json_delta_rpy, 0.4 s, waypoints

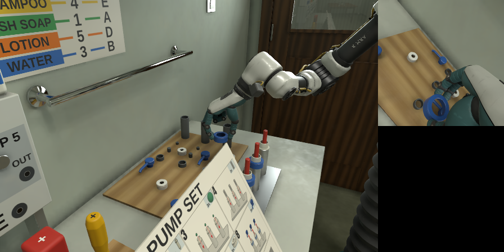R 410 -455 151, 1 0 -100, 69 -73 1, 36, tips 15 20 124, 23 71 125, 6 70 125, -10 41 57, -21 40 52. Base. Camera 891 59 515, -53 -73 -43, -81 59 -3

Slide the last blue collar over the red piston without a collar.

{"arm": {"position": {"x": -72.9, "y": 52.6, "z": 41.1}, "rotation": {"roll": 0.2, "pitch": 0.4, "yaw": -8.4}, "grip": 0.22, "thumb": {"thumb_x": 0.9, "thumb_y": 11.7, "thumb_z": -1.9}, "index": {"index_x": -0.6, "index_y": -5.6, "index_z": -1.0}, "middle": {"middle_x": 0.0, "middle_y": -4.6, "middle_z": -1.9}, "ring": {"ring_x": 0.1, "ring_y": 2.4, "ring_z": -1.2}, "little": {"little_x": -0.2, "little_y": 1.5, "little_z": -1.4}}, "base": {"forward": 0.1, "left": 0.1, "turn_left": 0.0}}
